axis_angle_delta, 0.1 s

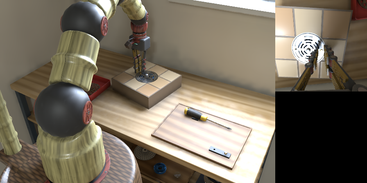R 744 282 98, 0 0 -100, 6 100 0, 17. Base. Camera -290 -450 849, 66 48 -57, 57 -82 -3

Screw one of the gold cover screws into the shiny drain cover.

position: 0.1 -0.1 0.0; rotation: 0.00 0.00 1.00 30.0
base: 0.0 0.0 0.0
